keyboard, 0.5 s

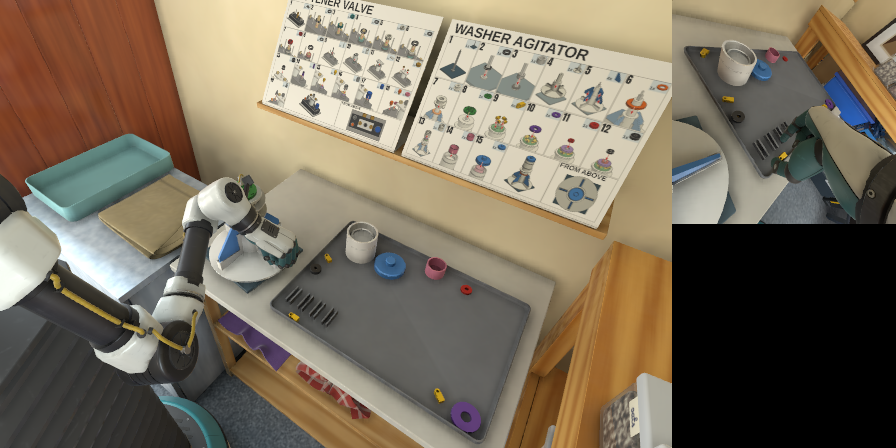R -108 684 594, 0 100 0, 99 0 -12, 16, tips 15 24 124, 16 68 125, 6 43 72, -10 41 65, -21 40 58. Base. Camera 820, 2 68 73, 100 -3 0

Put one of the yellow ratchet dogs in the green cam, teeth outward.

> d24 f57 s52 e19 z6 thumb 0 -4 2 index -1 4 1 middle 0 0 2 ring 0 -1 1 little 0 0 2
